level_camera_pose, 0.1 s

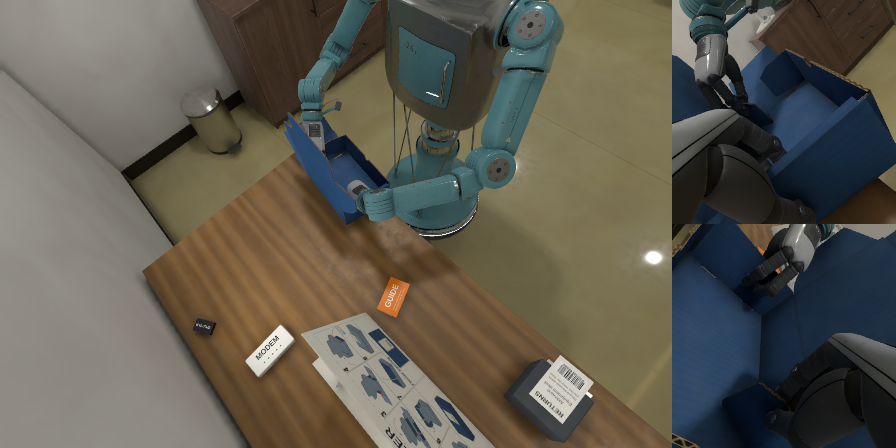R -191 900 703, -21 96 -17, 11 -15 -98, 0, tips 15 39 122, 21 52 125, 4 49 123. L -57 921 554, -7 99 11, 55 13 -82, 11, tips 14 -21 127, 23 -46 120, 5 -47 115. Base. Camera 960, -12 88 46, 99 14 0
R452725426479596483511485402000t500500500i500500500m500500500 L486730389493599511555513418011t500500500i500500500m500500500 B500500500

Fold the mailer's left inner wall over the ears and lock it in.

R453726426480597484511486402000t505530485i498478488m501493496 L485731389492599512555514418000t497468492i496509494m500511491
